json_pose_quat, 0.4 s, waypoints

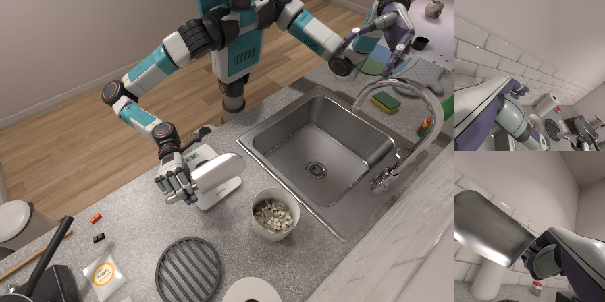R 458 -510 1097, 88 -14 -46, 38 -38 84, 0, tips 16 48 118, 25 52 121, 5 45 119, -8 29 64, -17 31 56. L 523 -30 1327, -14 -93 -33, -99 11 10, 93, tips 15 10 122, 21 -103 119, 4 -105 123, -13 -106 119, -28 -102 98. Camera 715 -580 1637, -47 34 -81, 62 78 -3
{"right": {"position": [0.458, -0.510, 1.097], "rotation": [0.335, 0.730, 0.443, 0.397], "gripper": 0.000, "thumb": [0.016, 0.048, 0.118], "index": [0.025, 0.052, 0.121], "middle": [0.005, 0.045, 0.119], "ring": [-0.008, 0.029, 0.064], "little": [-0.017, 0.031, 0.056]}, "left": {"position": [0.523, -0.030, 1.327], "rotation": [0.456, 0.564, -0.589, 0.356], "gripper": 0.093, "thumb": [0.015, 0.010, 0.122], "index": [0.021, -0.103, 0.119], "middle": [0.004, -0.105, 0.123], "ring": [-0.013, -0.106, 0.119], "little": [-0.028, -0.102, 0.098]}}

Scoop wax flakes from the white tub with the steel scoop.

{"right": {"position": [0.489, -0.474, 1.128], "rotation": [0.403, 0.636, 0.537, 0.381], "thumb": [0.022, 0.078, 0.098], "index": [0.018, 0.033, 0.111], "middle": [0.004, 0.034, 0.111], "ring": [-0.008, 0.029, 0.063], "little": [-0.016, 0.031, 0.058]}, "left": {"position": [0.522, -0.031, 1.327]}}
